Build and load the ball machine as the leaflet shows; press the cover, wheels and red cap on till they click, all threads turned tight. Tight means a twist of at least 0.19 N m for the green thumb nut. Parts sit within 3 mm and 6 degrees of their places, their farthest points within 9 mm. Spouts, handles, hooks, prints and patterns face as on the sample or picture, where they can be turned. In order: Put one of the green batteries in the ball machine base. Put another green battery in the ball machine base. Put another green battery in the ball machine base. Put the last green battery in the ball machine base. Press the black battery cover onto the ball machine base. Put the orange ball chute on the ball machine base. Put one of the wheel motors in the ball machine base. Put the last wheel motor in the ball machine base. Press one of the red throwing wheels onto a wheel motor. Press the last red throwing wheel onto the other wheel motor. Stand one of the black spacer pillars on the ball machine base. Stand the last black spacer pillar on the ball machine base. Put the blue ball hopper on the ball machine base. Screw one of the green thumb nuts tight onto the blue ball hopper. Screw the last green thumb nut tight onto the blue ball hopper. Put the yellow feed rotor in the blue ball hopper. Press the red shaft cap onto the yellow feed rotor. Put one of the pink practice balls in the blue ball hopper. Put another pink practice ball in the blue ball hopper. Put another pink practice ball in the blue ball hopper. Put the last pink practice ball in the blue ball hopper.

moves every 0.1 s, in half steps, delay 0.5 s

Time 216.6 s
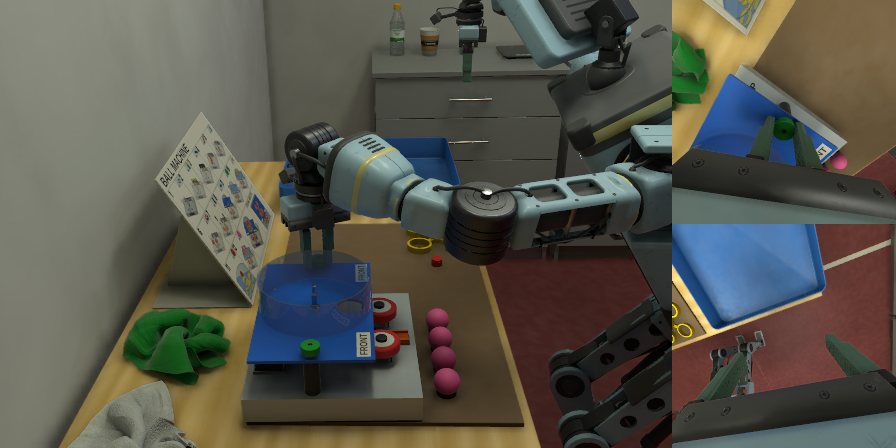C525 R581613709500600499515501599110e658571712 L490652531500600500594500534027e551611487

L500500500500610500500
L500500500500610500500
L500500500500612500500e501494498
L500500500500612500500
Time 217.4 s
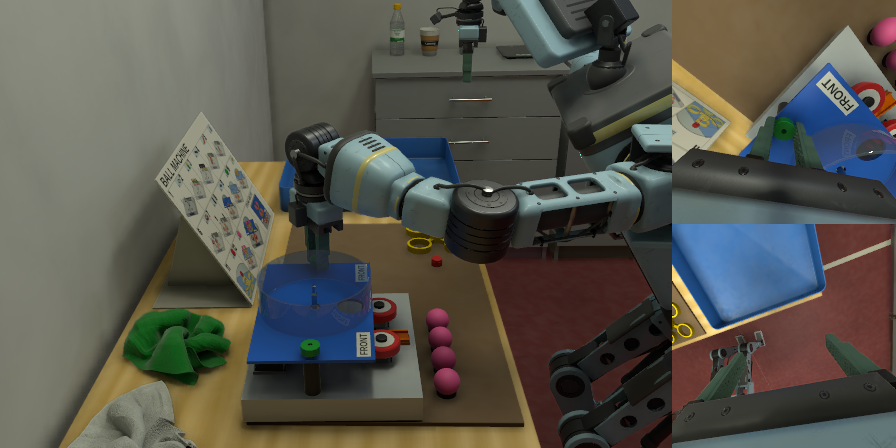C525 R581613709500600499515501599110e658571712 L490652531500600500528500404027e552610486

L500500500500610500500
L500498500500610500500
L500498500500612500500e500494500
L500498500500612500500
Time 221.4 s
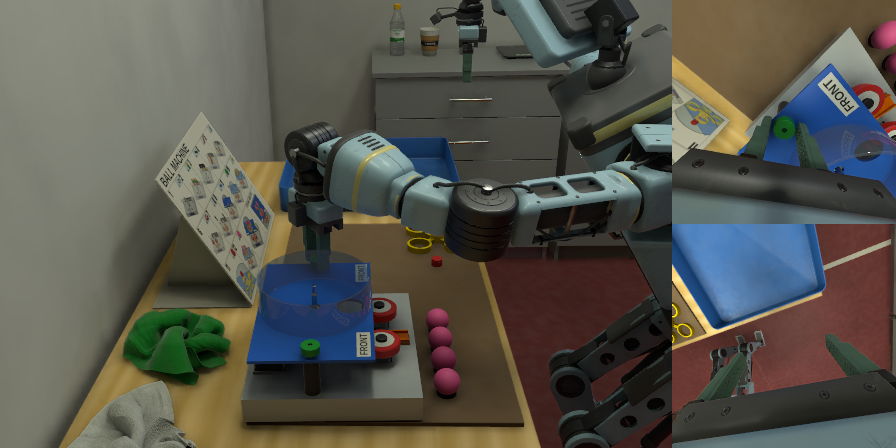C525 R581613709500600499515501599110e658571712 L490652531500600500567500426035e552611487

L500500500500436500500
L500500500500476500500
hold
L500500500500500500486
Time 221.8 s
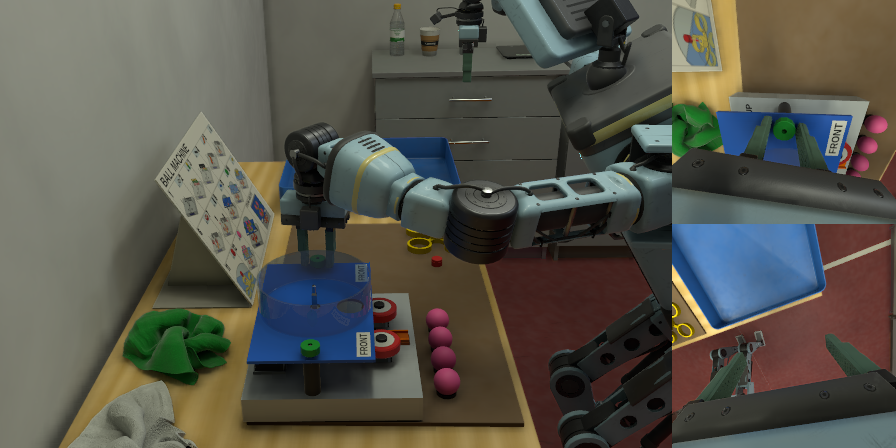C525 R581613709500600499515501599110e658571712 L490652531499600500600501499035e552611487

hold
hold
hold
hold
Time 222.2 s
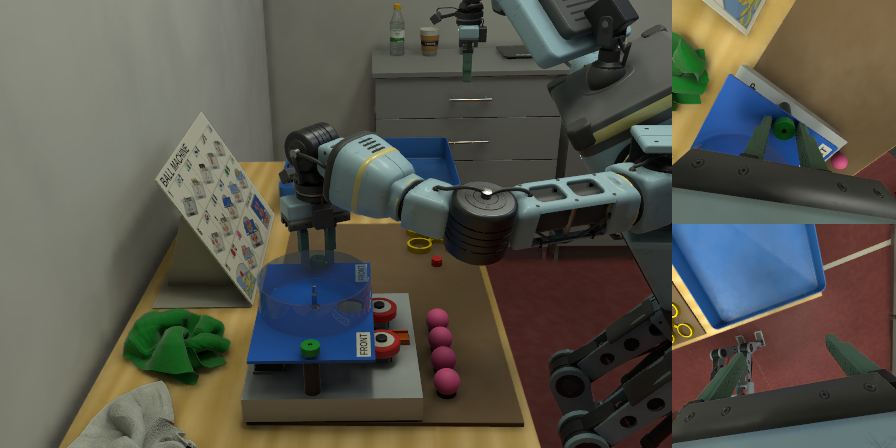C525 R581613709500600499515501599110e658571712 L490652531500600500592500539035e551612487

L500500500500500500493
hold
L500500500500500500504
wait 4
L500500500500546500500e501494498
L500500500500594500500
L500500500500610500500
L500500500500610500500e501494498
L500500500500610500500
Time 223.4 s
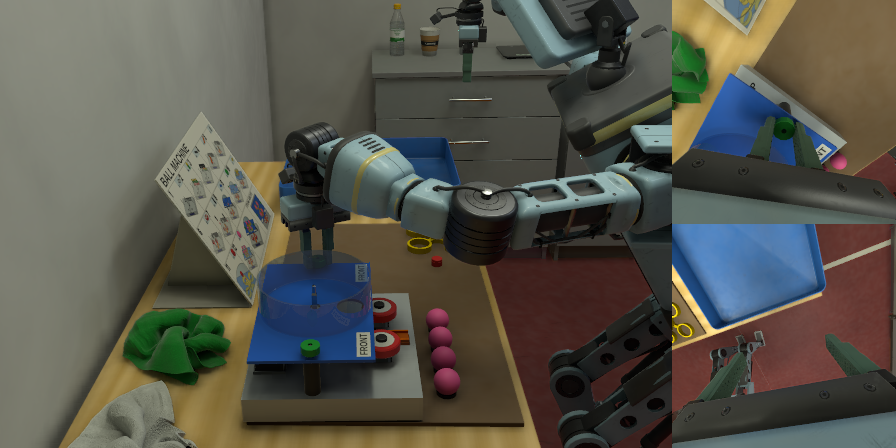C525 R581613709500600499515501599110e658571712 L490652531500600500592500538026e551612487

L500500500500610500500
L500500500500610500500
L500500500500612500500e501492498
L500500500500612500500
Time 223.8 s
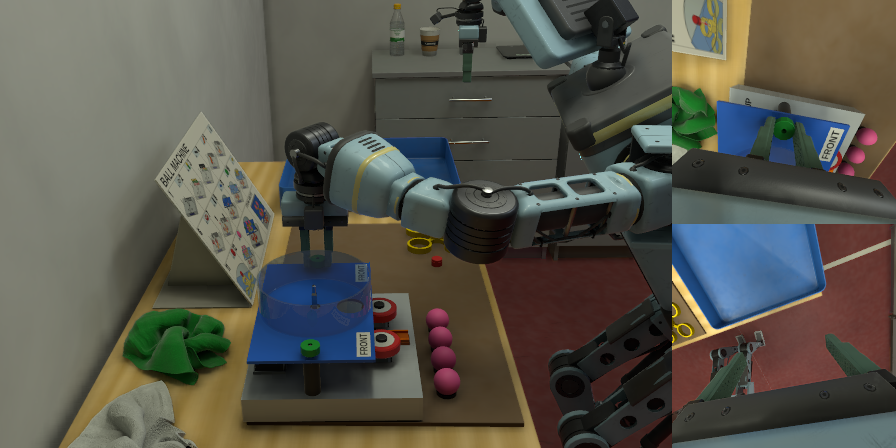C525 R581613709500600499515501599110e658571712 L490652531500600500597500475026e552611487

L500500500500606500500
L500500500500580500500
L500500500500552500500
L500500500500540500500
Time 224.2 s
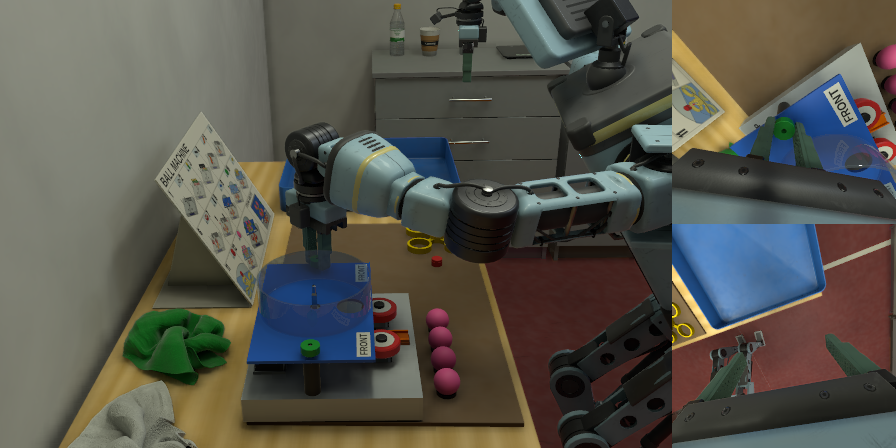C525 R581613709500600499515501599110e658571712 L490652531500600500547500412026e552610486

L500500500500536500500
L500500500500536500500
L500500500500542500500
L500500500500566500500e501490498
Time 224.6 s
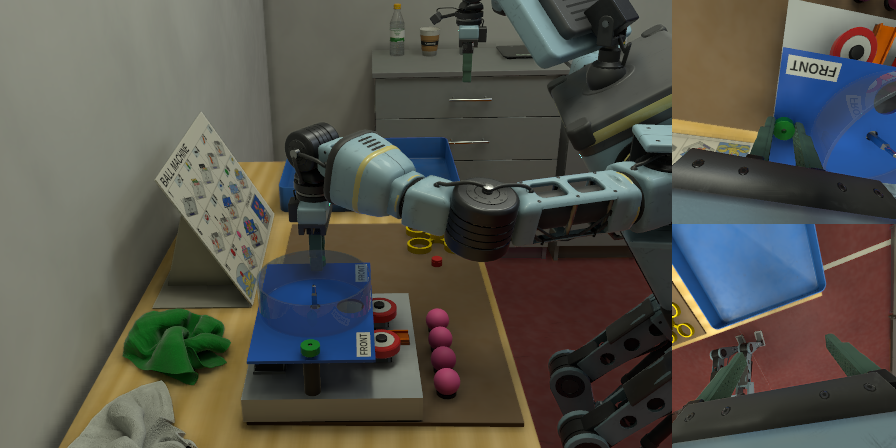C525 R581613709500600499515501599110e658571712 L490652531500600500481500402026e552610486

L500500500500594500500
L500500500500608500500
L500500500500610500500
L500498500500610500500
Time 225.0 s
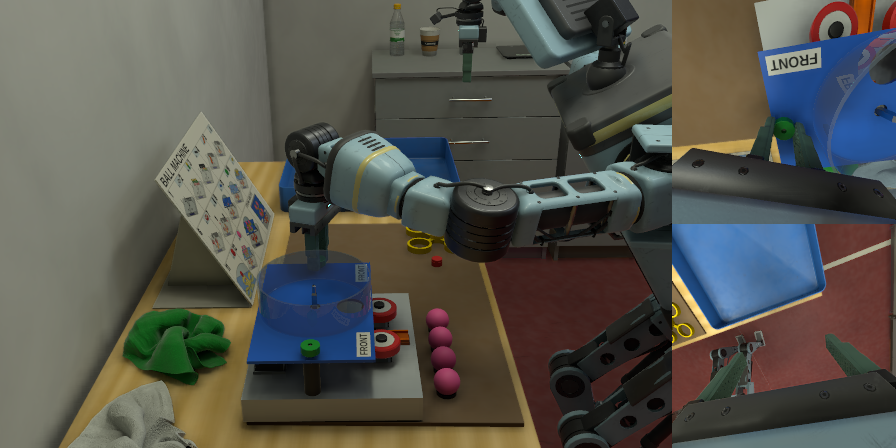C525 R581613709500600499515501599110e658571712 L490652531500600500454500411026e552611486

L500498500500610500500e500492500
L500498500500612500500
L500498500500612500500
L500498500500610500500
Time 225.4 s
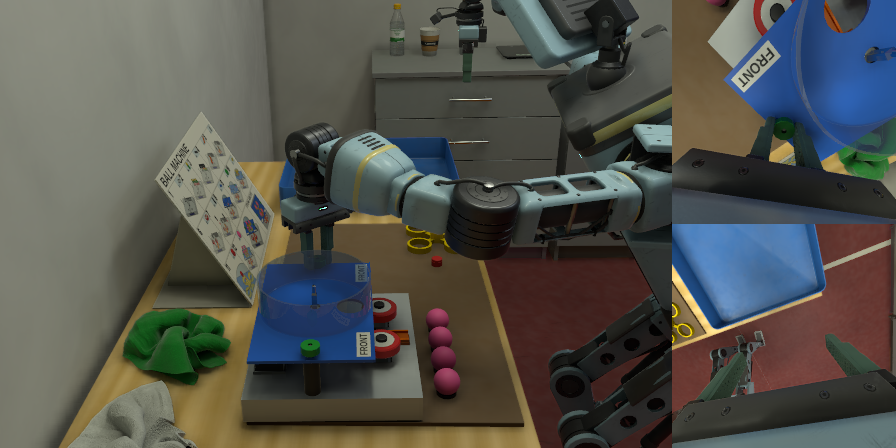C525 R581613709500600499515501599110e658571712 L490652531500600500408500461026e552610486

L500498500500610500500
L500498500500610500500e499496502
L500498500500612500500
L500498500499612502500
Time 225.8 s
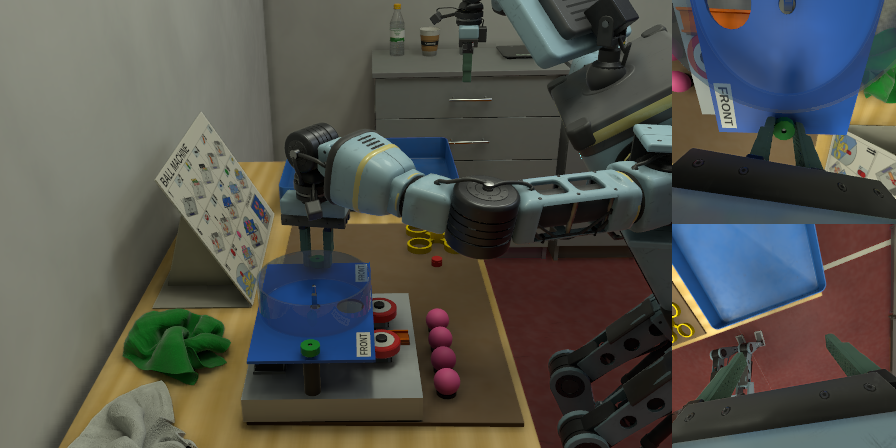C525 R581613709500600499515501599110e658571712 L490652531500600500409500542026e552609486

L500498500499604502510e497494501
L500498500500568500508
L500498500500520500500
L500502500500460500500
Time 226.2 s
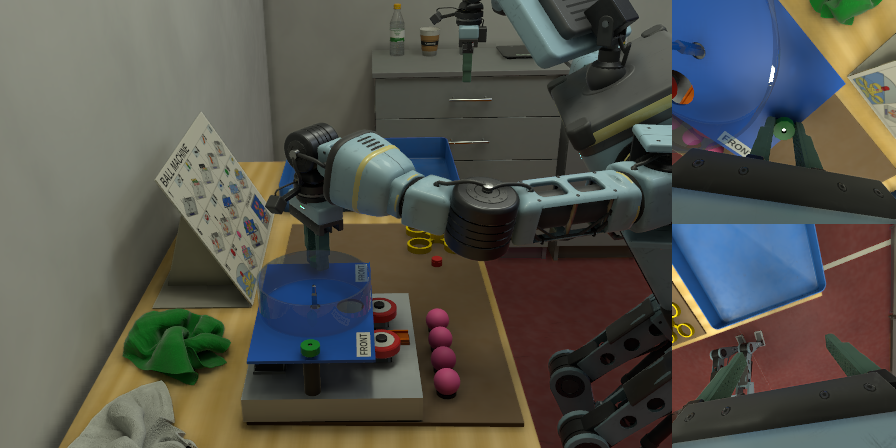C525 R581612709500600499515501599110e658571712 L490652531500600500469500595026e552609486

L500502500500414500500
L500502500500394500500e501496498
L500500500500390500500
L500498500500388500500
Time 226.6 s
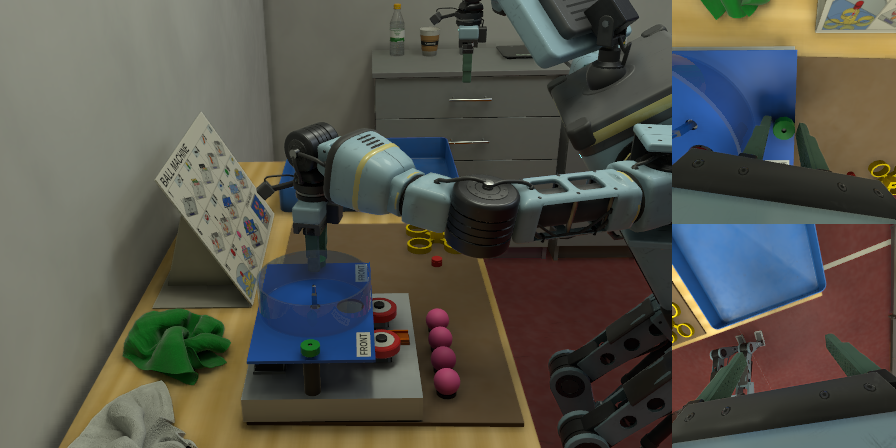C525 R581613709500600499515501599110e658571712 L490651531500600500529500596034e552609486

L500500500500388500500
L500502500500388500500
L500500500500388500500e500498500
L500500500500390500500
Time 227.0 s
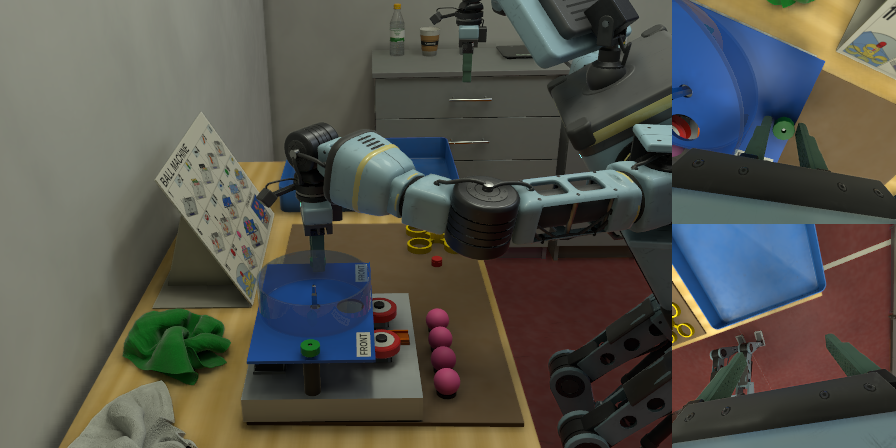C525 R581613709500600499515501599110e658571712 L490652531500600500468500595034e552609486

L500498500501390498500
L500500500501388498500
L500500500500388500500e500498500
L500500500500390500500
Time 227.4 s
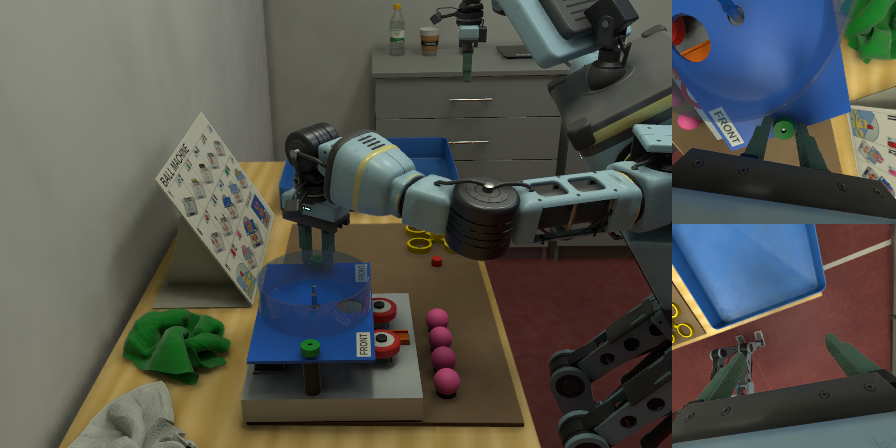C525 R581613709500600499515501599110e658571712 L490652531499600500408499539034e552609486

L500500500500390500500
L500502500500388500500e500502500
L500500500500388500500
L500500500500390500500
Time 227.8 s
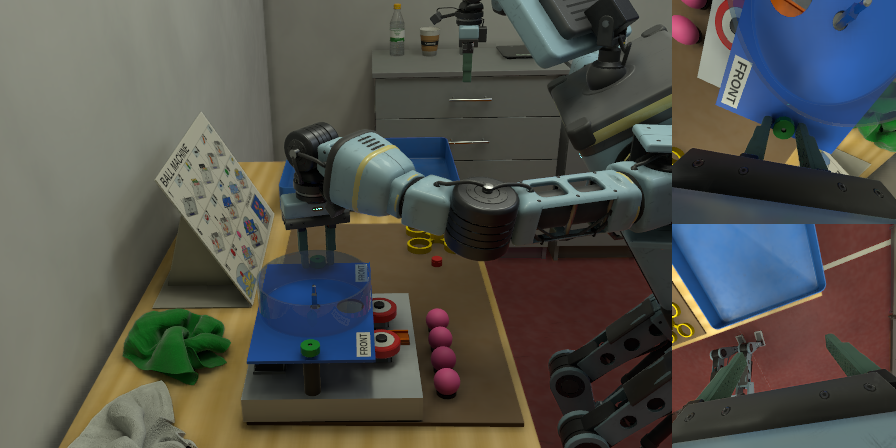C525 R581613709500600499515501599110e658571712 L490652531500600500409500458034e552610486

L500500500500390500500e500500500
L500500500500388500500
L500500500500388500500
L500500500500390500500e499502502
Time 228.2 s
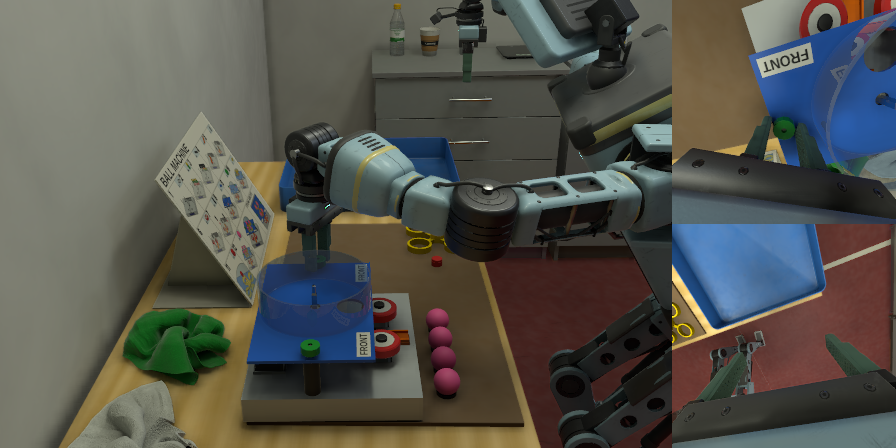C525 R581613709500600499515501599110e658571712 L490652531500600500469500405034e552610486

L500500500500390500500
L500500500502388501500e498498499
L500502500500388500500
L500500500500390500500
